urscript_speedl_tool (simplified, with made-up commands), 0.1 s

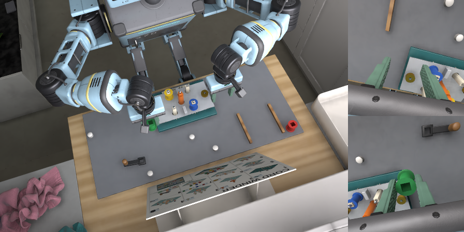R -153 919 446, 0 100 -1, -96 0 -29, 33. L 99 923 548, 0 100 0, -94 0 -33, 56. Base. Camera 1062, -7 89 46, 100 8 0

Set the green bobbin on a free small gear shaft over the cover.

right: speedl(in_tool([-0.133, -0.204, -0.028, 0.03, 0.00, 0.00]), a=5)
right: rq_move(255)
left: speedl(in_tool([0.140, -0.184, 0.017, -0.01, 0.03, -0.07]), a=5)
left: rq_move(126)
set_base([0.000, 0.000, 0.00])
